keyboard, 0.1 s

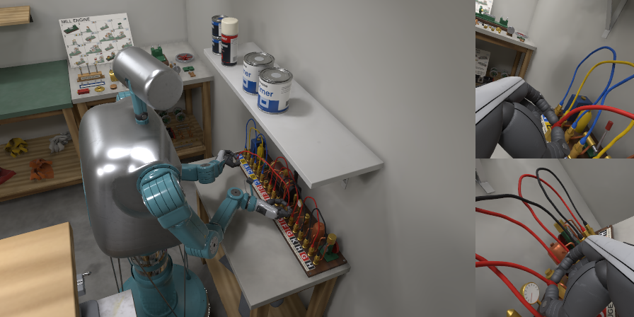R 236 1054 954, 89 19 41, 41 0 -91, 0, tips 18 36 106, 19 56 108, 7 45 64. L 35 1014 1183, 84 42 34, 38 0 -93, 0, tips 18 -35 106, 19 -56 108, 6 -45 63. Base. Camera 1131, 2 65 76, 100 -3 0

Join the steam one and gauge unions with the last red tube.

R> f1 i2 l1 L> x1
